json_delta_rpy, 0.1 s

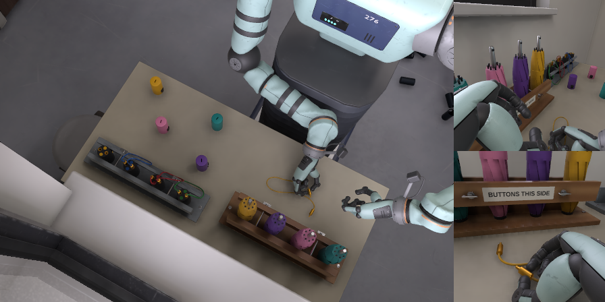R 394 116 -1, 36 58 -73, 85 -53 0, 3, tips 15 28 90, 15 50 92, 5 37 62. L 399 194 180, -35 -61 -71, -87 50 0, 8, tips 15 -25 90, 15 -54 91, 5 -36 62. Base. Camera 754 12 1312, -26 -12 -96, -48 88 2

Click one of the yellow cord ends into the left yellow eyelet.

{"right": {"grip": 0.00}, "left": {"grip": 0.11}}
